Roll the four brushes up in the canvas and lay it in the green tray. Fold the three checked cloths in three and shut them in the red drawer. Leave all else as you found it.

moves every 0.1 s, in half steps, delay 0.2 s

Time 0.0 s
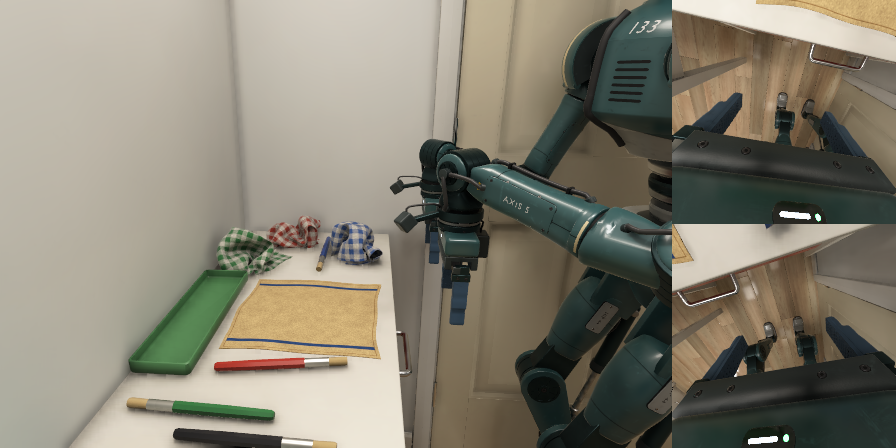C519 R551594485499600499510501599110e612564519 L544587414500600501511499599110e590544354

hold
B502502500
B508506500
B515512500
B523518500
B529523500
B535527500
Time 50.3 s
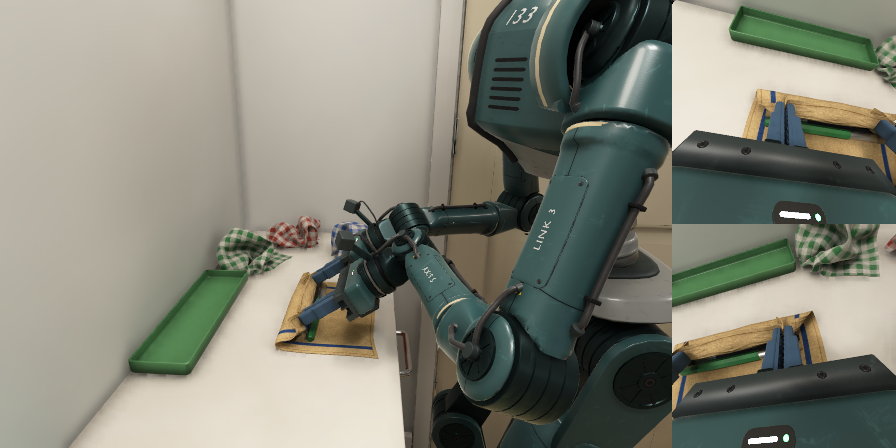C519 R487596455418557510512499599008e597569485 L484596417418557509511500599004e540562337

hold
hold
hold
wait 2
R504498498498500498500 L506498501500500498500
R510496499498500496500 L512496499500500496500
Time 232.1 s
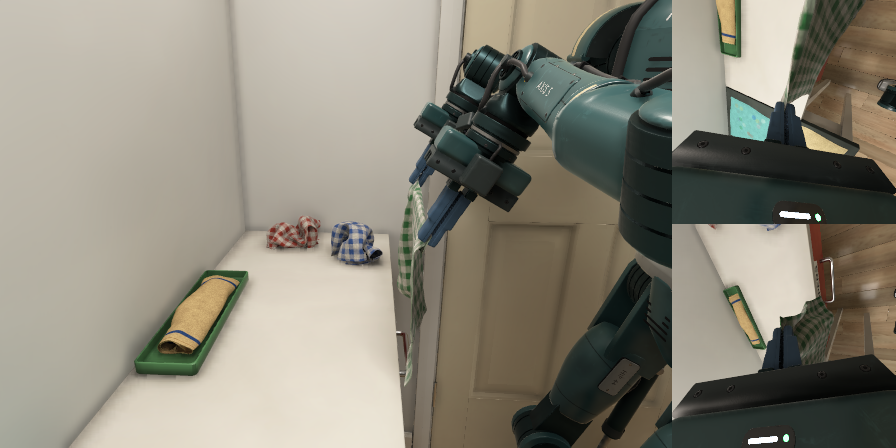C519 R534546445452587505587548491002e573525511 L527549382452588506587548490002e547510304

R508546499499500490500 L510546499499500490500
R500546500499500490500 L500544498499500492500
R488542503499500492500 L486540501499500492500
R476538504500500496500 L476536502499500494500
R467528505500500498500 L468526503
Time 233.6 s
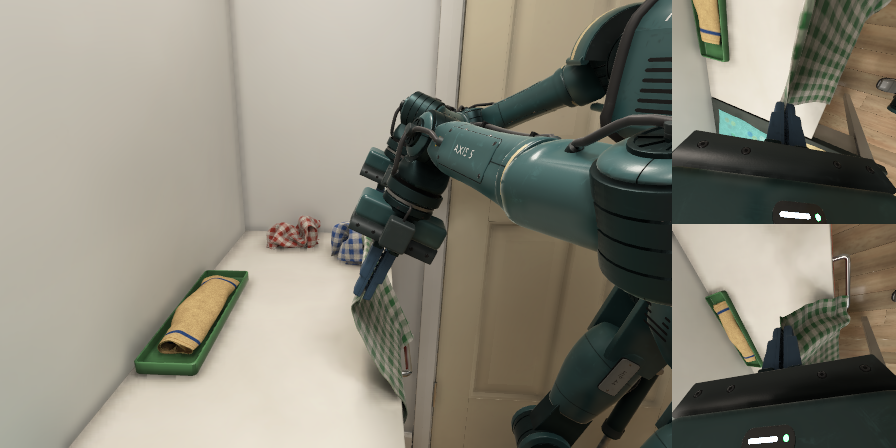C519 R512566448460592504591540490002e573529508 L505568385460592505591540490002e547516308

R451510507 L451510505
R451512507 L449510505
R453512508 L451512503
R453514506500500500500e482494482 L451514503
R455516506500500498500e482492482 L453514504498498498500
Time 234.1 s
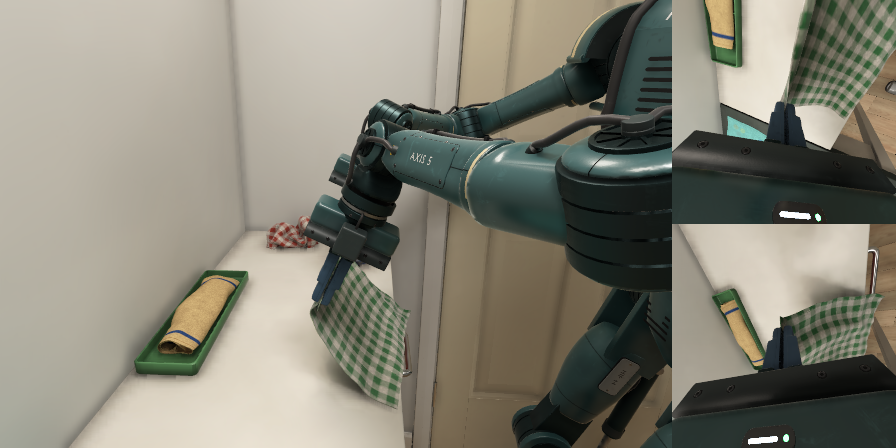C519 R498569449460592504591540490002e569529503 L491570386460592505591540490002e544516314

R457516506 L457514504
R461514506500500498500 L459514504500500498500
R469512505 L470512501500500498500
R480508504500500498500 L480508500
L490504501
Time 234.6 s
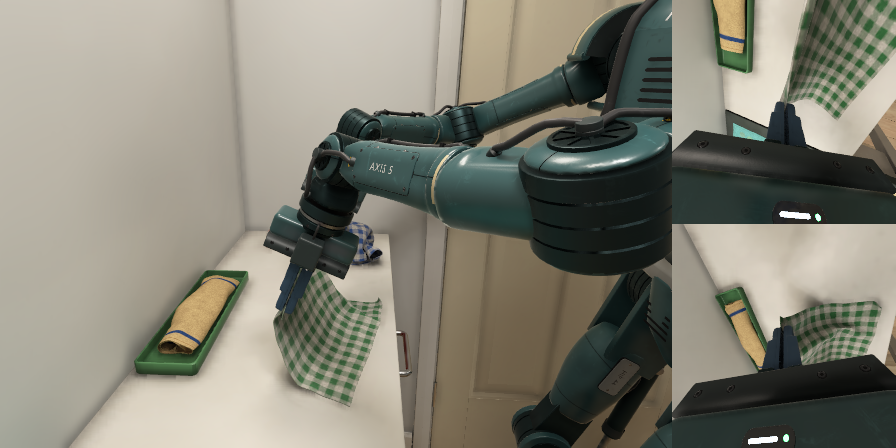C519 R487573450462592504592538490002e564528497 L480574388462593504592538490002e541517321

R498500502
L500500498
hold
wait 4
R506498499 L502500498
R513496495 L506500497
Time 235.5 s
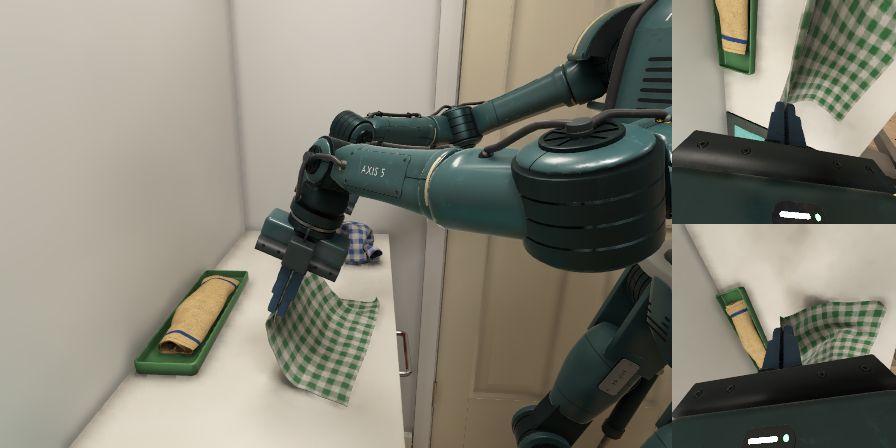C519 R485574451463593504592538490002e563528495 L478575388462593504592538490002e541518323

R521494492500500502500 L511500495500500502500
R529492489 L515498493
R533490487500502502500 L517498492500500502500
R536490483 L517500490500500502500
R536494485502500502500 L519504490500500502500
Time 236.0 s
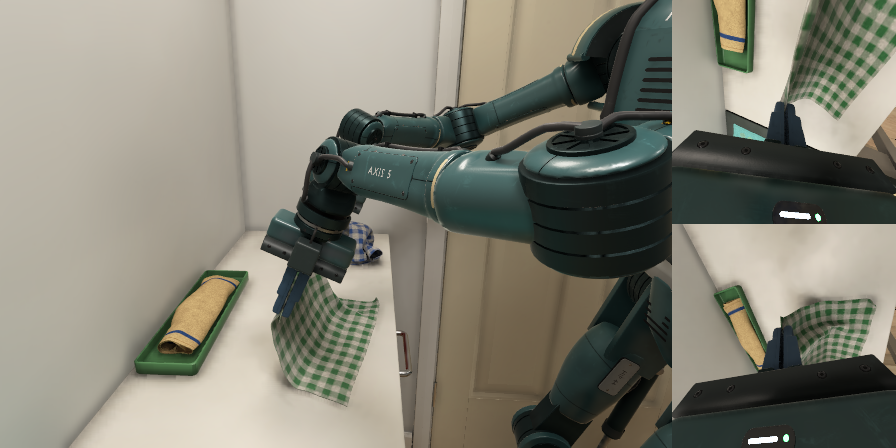C519 R489572449462592504592538490002e565528497 L480575387461592504592539490002e542518321

R533498487e509500513 L519506490500500502500
R533508487500500502500 L521512492
R533516489 L523516490
R533524489 L525520490
R531524491 L527522493
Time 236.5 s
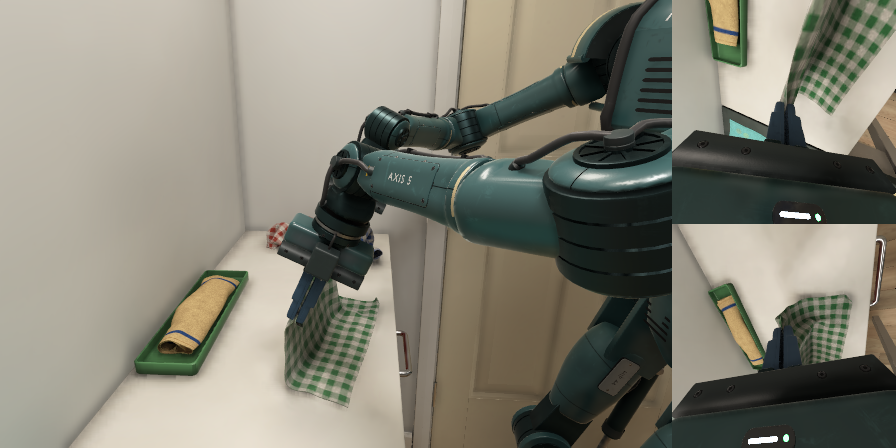C519 R499571445460591504591541490002e567530500 L485576384460591504591540490002e544519316

R531526491 L527524493e509504485
R531526491 L525522492
R531526491 L525520490
R531526491 L527522491
R533526491500500498500 L527522493
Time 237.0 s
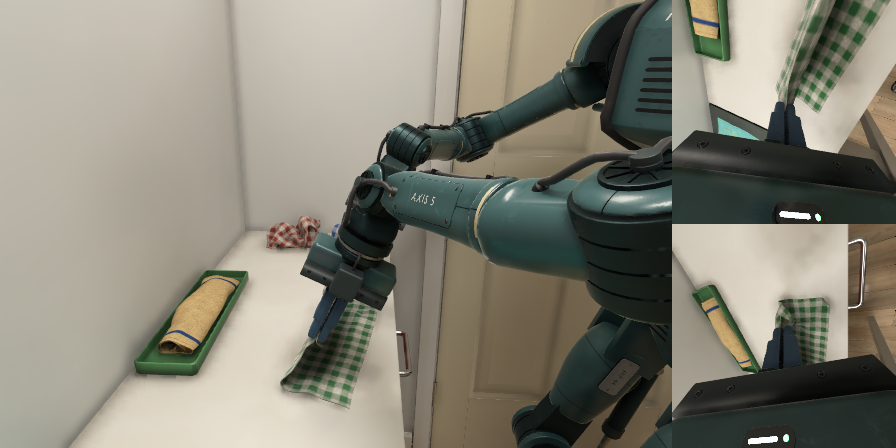C519 R508578442460591504591541490002e572534501 L492582382460591504591541490002e547521312

R533528491 L527522493500500498500
R531526493500500496500 L527524493498500496500
R533526493 L527522493
R531526493500500498500e522528496 L527520493500500498500
R529524493e529536491 L525520494500500498500
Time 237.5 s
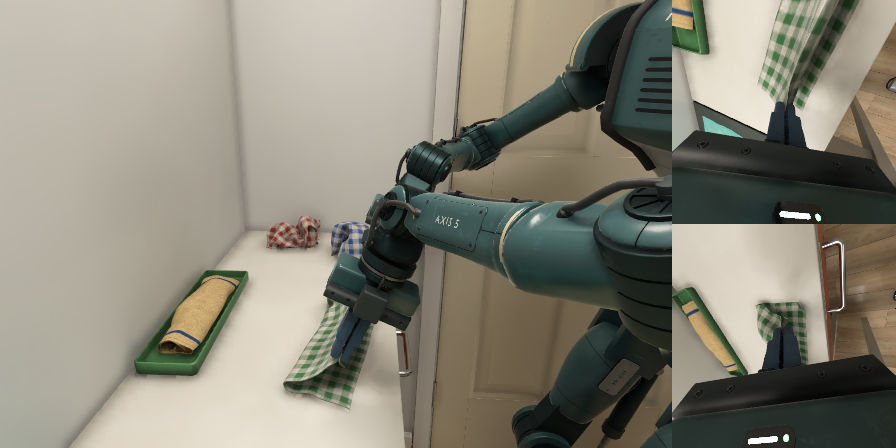C519 R517586440461592504592539490002e576539502 L500588380461592504591539490002e550524309

R521516494500500498500e525528490 L517516494
R514512497e517518494 L513510495500500498500
Re508510497
R502502498
hold
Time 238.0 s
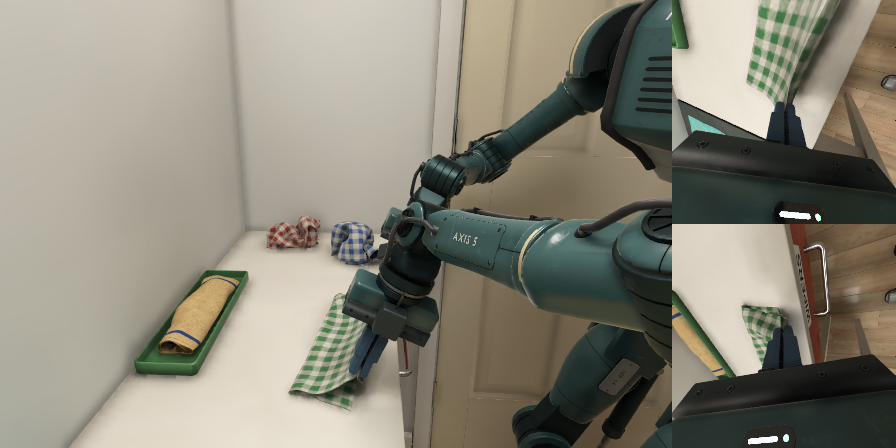C519 R523591438463593504592538490002e582546500 L505593378463593504592538490002e552526306

hold
hold
hold
R496500502498500496500 L498502500498500496500
R492500501499500492500 L496502502499500492500
R486500503499500488500 L490502501499500488500
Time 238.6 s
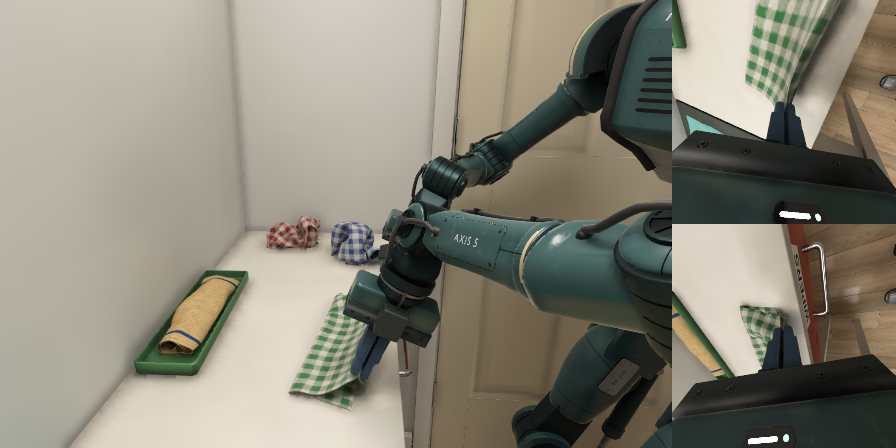C519 R524591438463593504592537490002e582546500 L506593378463593504592537490002e552526306

R481498506498500482500 L488502501498500484500
R477498508498500480500 L486502503498500480500
R475500506498500478500 L484502502498500478500
R475502506498500478500 L484504502496500478500
R477504506496500478500 L484504502496500478500
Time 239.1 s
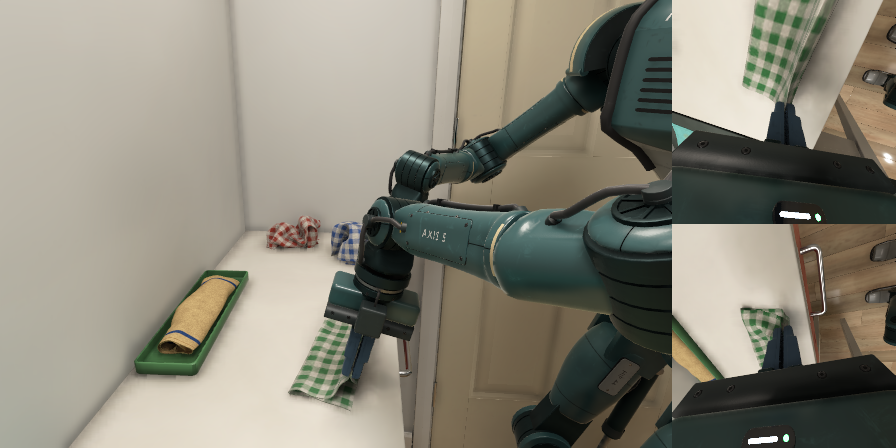C519 R519591439478597503597523489002e577544497 L502594379478597503597523489002e549525310

R477504506496500480500 L486504503498498480500
R477506506498500478500 L486504503498498480500
R477508506498500478500 L486504501496500478500
R477508506498500478500 L486504503496500478500
R480510504498500478500 L486506503498500478500
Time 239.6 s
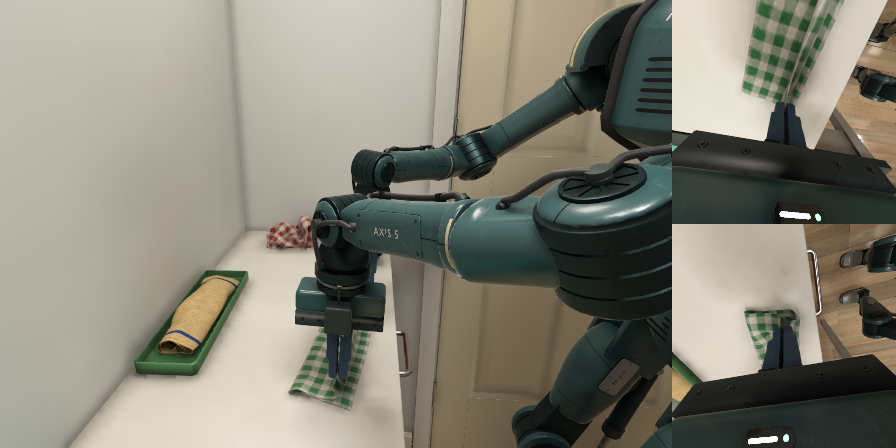C519 R512593441499600500599501489002e570541490 L498595379499600500599502489002e545524319

R480510504498500480500 L488506501498500478500
R482512504498500480500 L490506501496500480500
R485512505498500482500 L490506501496500482500
R488508503499500486500 L492504501497500486500
R492506501501500490500 L496502502499500492500
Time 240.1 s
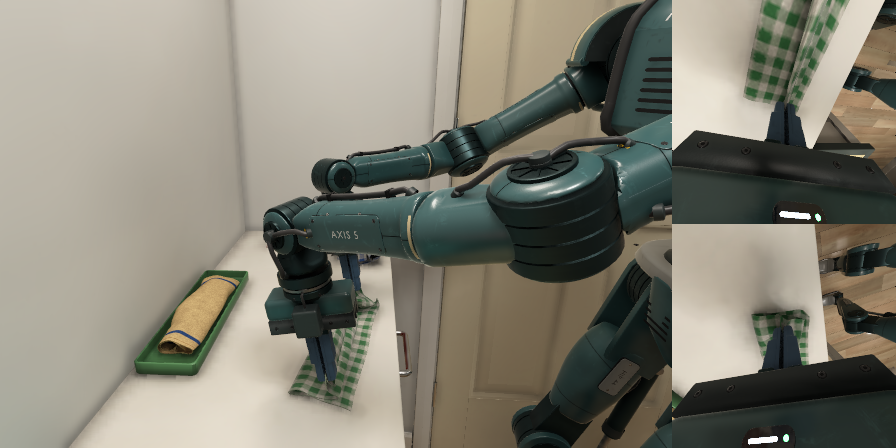C519 R506596442520598498597480489002e562537480 L495596380520598498597480489002e541524333

L498502500500500496500
R500500500 L498500500500500498500
L500500500
hold
hold
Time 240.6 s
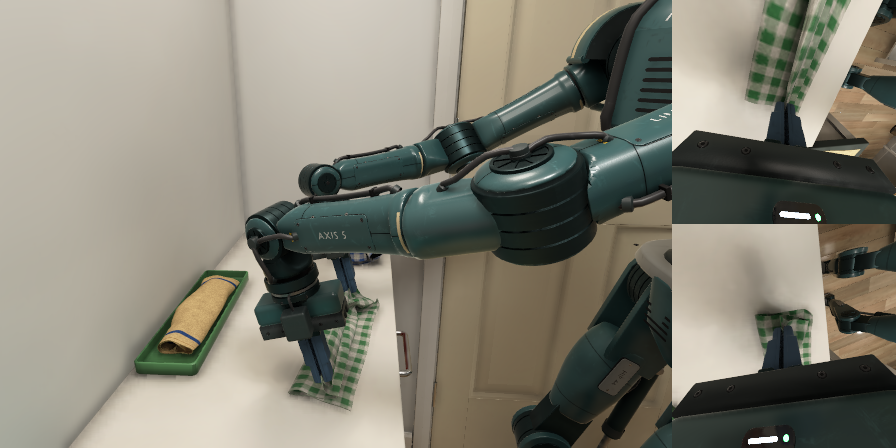C519 R505597442526597498596474490002e558534474 L494597380526597497596474489002e540524340

hold
hold
L500500498
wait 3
R500500500500500500540 L500500500500500500540
R500500500500500500540 L500500500500500500540
R500500502500500500540 L500500500500500500540
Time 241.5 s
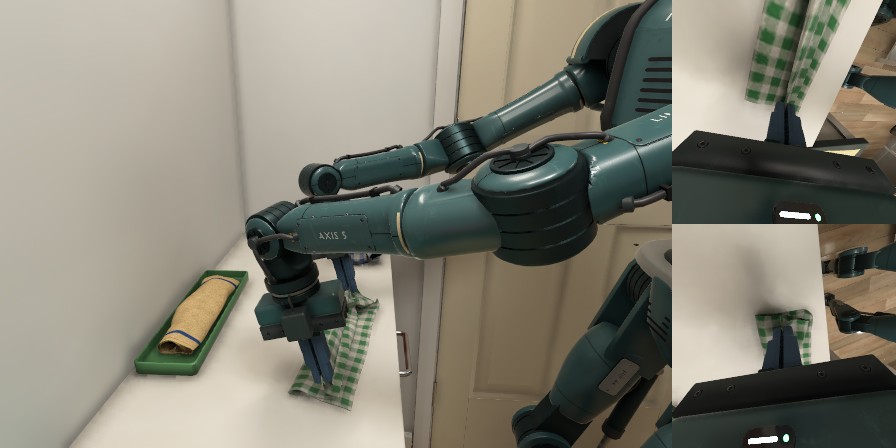C519 R505597442525597497596474489002e558534474 L494597380526597497596474489002e540524340

L500500500500500500532
hold
R500500498
hold
hold
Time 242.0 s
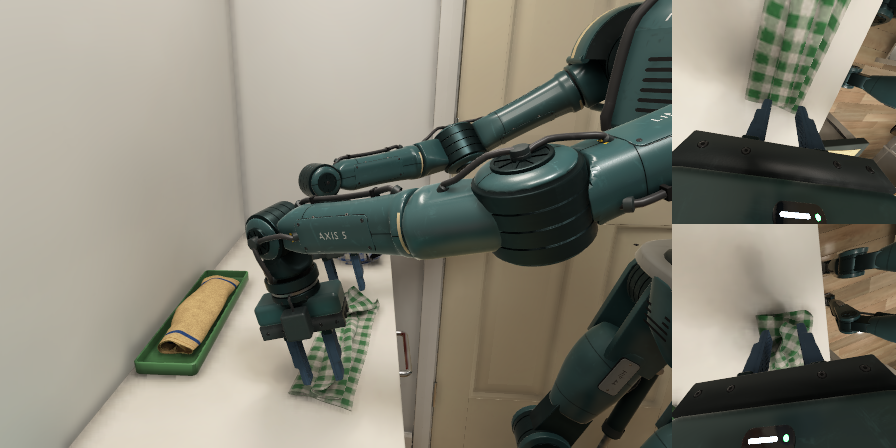C519 R505597442525597497596474489040e558534474 L494597380526597497596474489038e540524340

hold
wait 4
R498498498500500504500 L500500500500500504500
R497494494501500510500 L500498500501500510500
R497490490502500518500 L502496500502500518500
R495488485504500524500e515508534 L504494502504500524500e507494444
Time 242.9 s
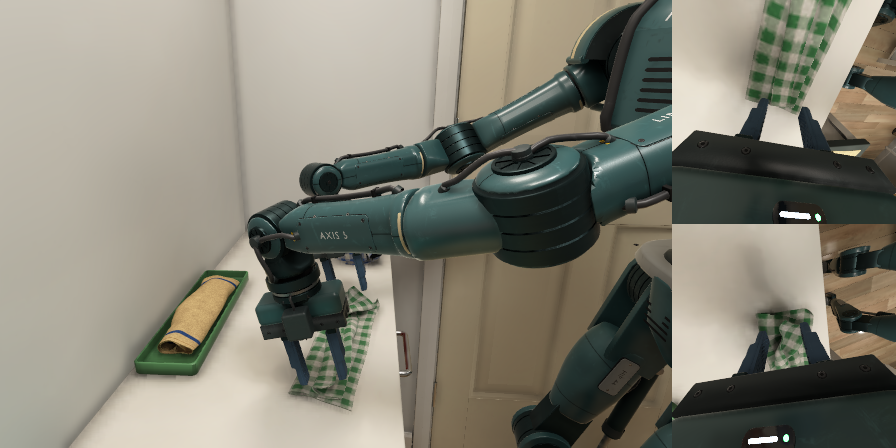C519 R504596442523597497597477489044e558534474 L494597380523597497597476489043e540524339

R494486483503500526500 L504494502503500528500
R492486481503500528500 L502494504503500528500
R492492477503500528500 L502498504503500528500
R493498473503500530500 L504504504503500528500
R491504473503500530500 L502510504503500528500
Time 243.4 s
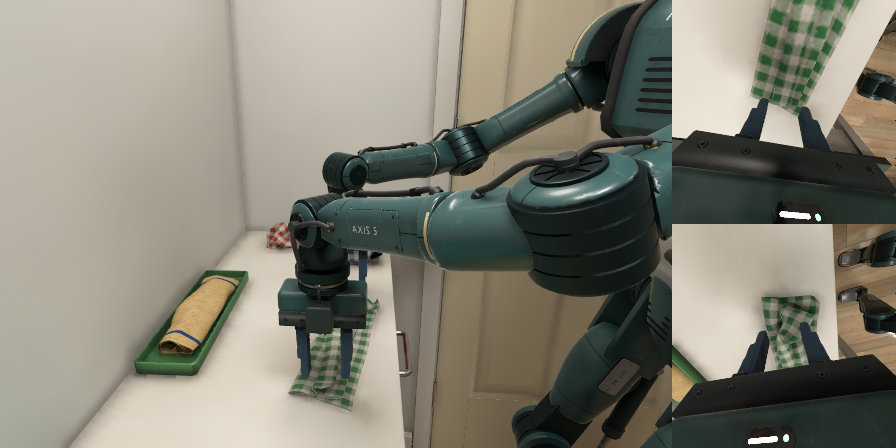C519 R503593437499600501599501489044e562537482 L495595381499600500599501489043e542523325

R491512473502500526500 L499512506503500528500
R490518479500500518500 L500516504502502518500
R493524485501500510500 L500518502501502508500
R497522494501500506500 L496514502501500506500
R498516498 L496510502
